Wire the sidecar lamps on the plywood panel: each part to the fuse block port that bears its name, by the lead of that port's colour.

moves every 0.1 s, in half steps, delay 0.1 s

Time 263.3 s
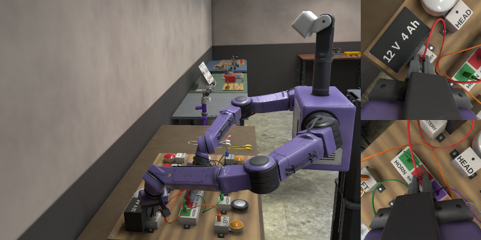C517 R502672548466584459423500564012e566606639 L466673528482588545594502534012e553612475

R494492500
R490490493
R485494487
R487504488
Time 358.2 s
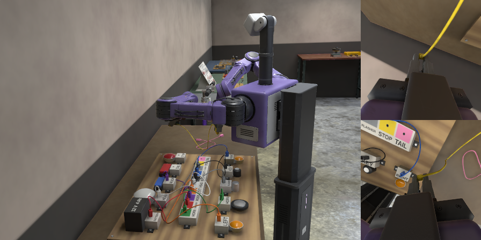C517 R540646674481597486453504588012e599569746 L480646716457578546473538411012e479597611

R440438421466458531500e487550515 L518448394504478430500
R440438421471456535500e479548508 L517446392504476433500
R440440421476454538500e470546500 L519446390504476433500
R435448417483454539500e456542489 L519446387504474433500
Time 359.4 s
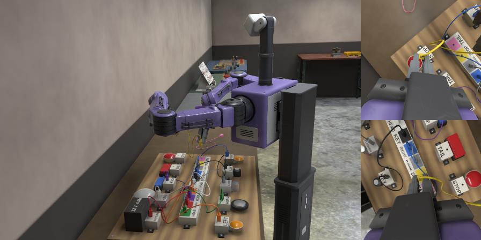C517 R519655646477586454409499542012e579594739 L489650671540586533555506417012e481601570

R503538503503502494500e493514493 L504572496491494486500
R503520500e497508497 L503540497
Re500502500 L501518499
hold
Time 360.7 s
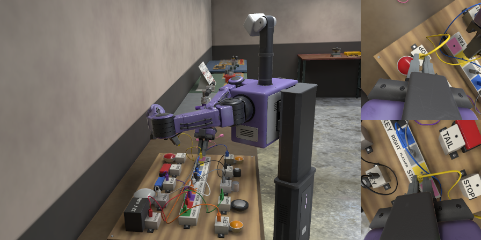C517 R519669646479587455410501543012e577602737 L489661671544584530557499418012e480604572

R492508490 L501546501
R491502486 L500540500
R494500486 L500532500
R495498490 L500518500
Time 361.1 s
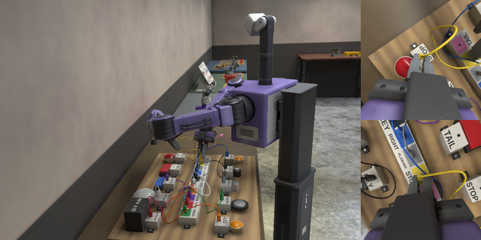C517 R518671644479587455410500543012e575602735 L489669671544584530557499418012e480606573

hold
hold
hold
R501510501 L500510500
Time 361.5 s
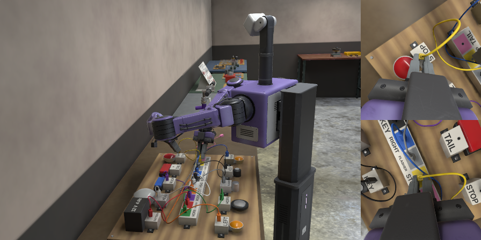C517 R518671643479587455410500543012e575602735 L490670671544584530557499418012e480606574

R500518503 L500518500
L500518500
hold
hold
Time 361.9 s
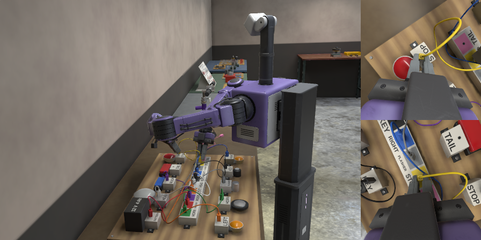C517 R518672643478586455410500543012e575603735 L490671671544584531558500418012e480607574

R499510501 L500522500
L500532500
R500510500 L500542500
L500552500
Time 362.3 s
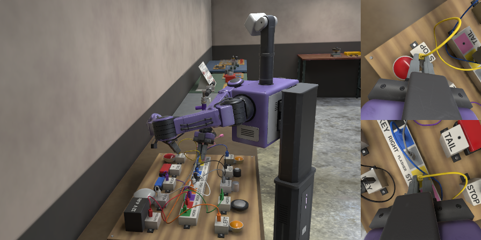C517 R518672643478587455410499543012e575603735 L489671671545583532557500418012e480607574

hold
L501540501
hold
hold
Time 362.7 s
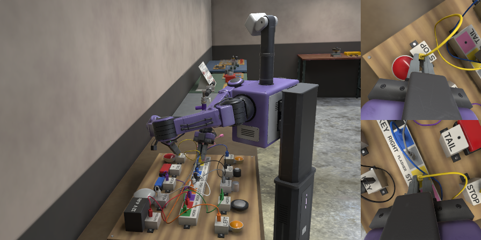C517 R518672643478587455410499543012e575603735 L489673671545583532557500418012e480608574

R500520500 L501530501
R500530500e498522496 L501524501
R500542500 L501518501
R500546500 L503512503
R500546500 L503510503
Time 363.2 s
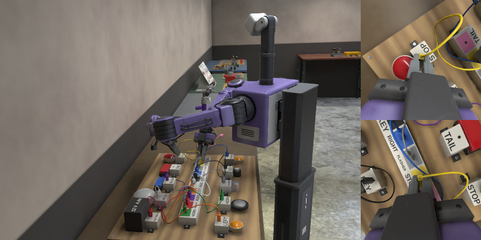C517 R518673644477586454410499543012e576605736 L489673671545584531557500418012e480607574

hold
hold
R500528500 L501506501
R500518500 L501504501
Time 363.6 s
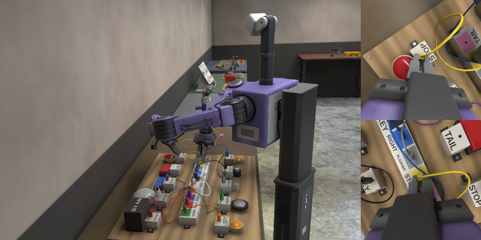C517 R518674644477586453410500543012e576605736 L489673671544584531558500418012e480607574

R500508500 L501500501
R500498500 L501498501
R501496499 L501496501
hold
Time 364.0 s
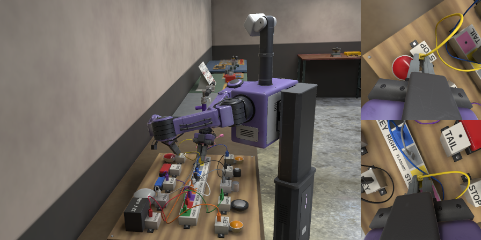C517 R517674644479587455410501543012e575604735 L489673671544584531558499418012e480607574

hold
R500500500 L501500501
R500502500499500501520 L501504501500500500520
hold
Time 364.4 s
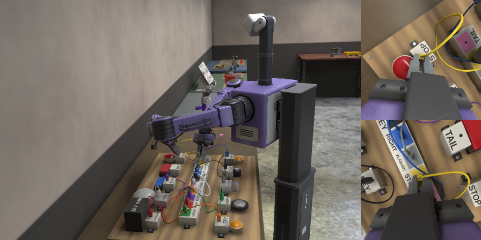C517 R517674643479587456410500543012e575603735 L489673671544584530557499418017e480607574

hold
R500502500
R500498500 L500500500
R501476501499498504500e508496510 L500490500501500501500e503504494
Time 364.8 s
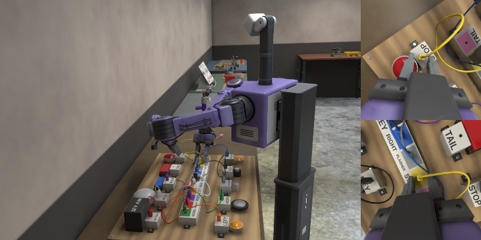C517 R517674643479587455410500543032e575603735 L489674671544584530557499418032e480607574

R503448506498496509500e517480520 L499478499503500503500
R503404511497494519500e529462534 L494452497509500505500
R507372520497494527500e542440540 L490426496516500509500
R513358545504496528500e561426552 L483396498521502516500
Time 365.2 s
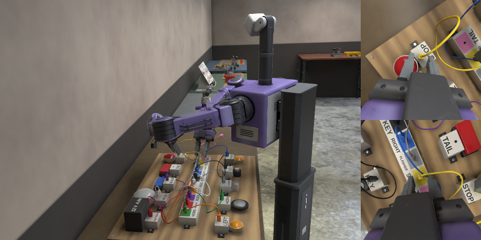C517 R518663645474585454409494541032e579597740 L489668671543584533557503418032e481605570

R525372577515500525500e575420552 L477384498521504524500
R535408613529506513500e586418548 L468392509512512535500
R545442638538514500500e588418537 L461420519498520547500
R551464652546518488500e583420524 L456448530484526553500
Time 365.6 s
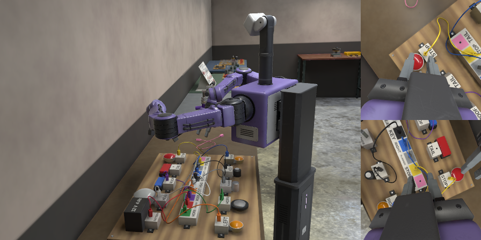C517 R522642659462585463411478540032e594583748 L484649671530586541552521417032e482600567

R553472656550522481500e576422512 L453470533474526555500
R556474659548524474500e571432505 L453484533470522554500
R557474657543528471500e571442502 L455492532467520554500
R560472657534532466500e571454502 L453494533466518555500
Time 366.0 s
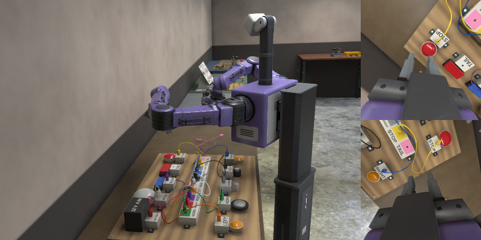C517 R532636687470595494414476545032e608571751 L476643677504597524531522407032e478594582

R561470656527534465540e568464502 L455494535466516555540
R563470654518538462540e565476503 L452494538466512558540
R562468651510540463540e562484503 L451492539467510557540
R562470649503542464522e558492504 L447490544466506558522
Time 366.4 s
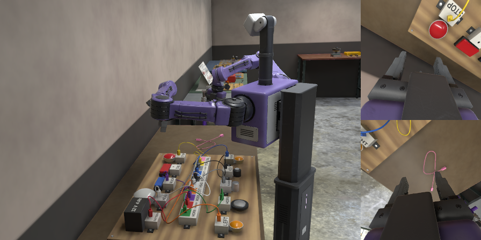C517 R543631714490599512421485559086e621566751 L467642683472596505516510402073e478589599

R562468649498542466500e554496503 L444486549470502557500
R561468647496544475500e554500503 L446486556480494546500
R558468644496546483500e552504502 L449490556490488532500
R547474621500542492500e547506502 L462494544501486517500
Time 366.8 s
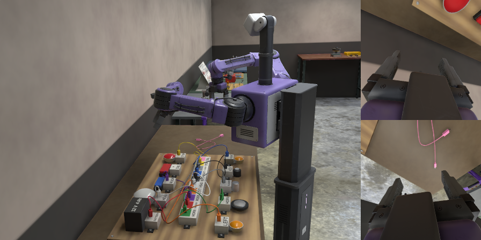C517 R554625740511599510437499578094e631566752 L458639692444582490515498401094e482585616

R536480592501532496500e531506501 L474498528503488508500
R521488551503520497500 L488500513
R510494522
hold
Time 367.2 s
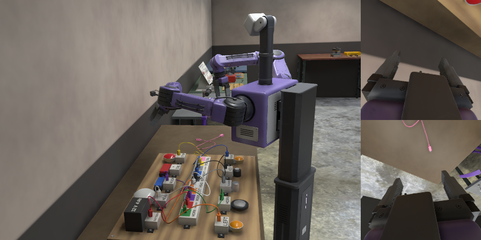C517 R560622755515599507453501588094e636567752 L453638697440579487521500402094e484586621

hold
hold
B499500500
B490500500
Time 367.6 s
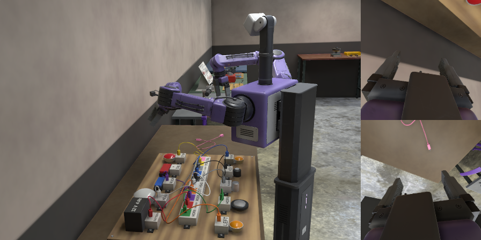C517 R560622755515599507453501588094e636567752 L453639697440579487521500402094e484586621

B475500500
B460500501
B453500501
B455500501
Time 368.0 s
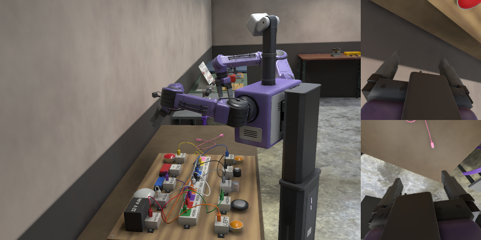C517 R567622749516598507453501588094e645567743 L461639691440579486521499402094e494586612

B466500500
hold
B497500492
B502500479
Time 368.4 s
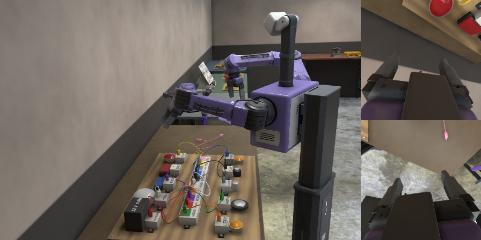C517 R578621740515599508453500588094e653567738 L471638682440579487521500402094e501586607

B501500462
R510496498 L508494500 B500500448
R513496498 L511492499 B500500436
L506498503 B500500428
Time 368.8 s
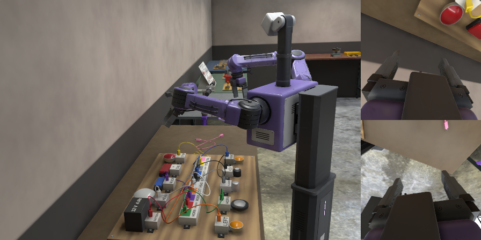C517 R591622745516598506463501593094e669567732 L479639699439579494510500401094e501586623

L499502504 B500500423
R497502503 B500500422
B500500423
B500500428
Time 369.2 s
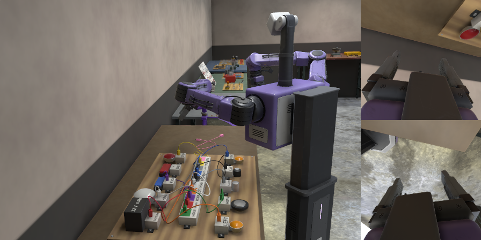C517 R619622748517598502484501599094e693567719 L500639728439579507489500401094e506586649

B500500436
B500500448
B500500462
R496500499 L496500499 B500500477
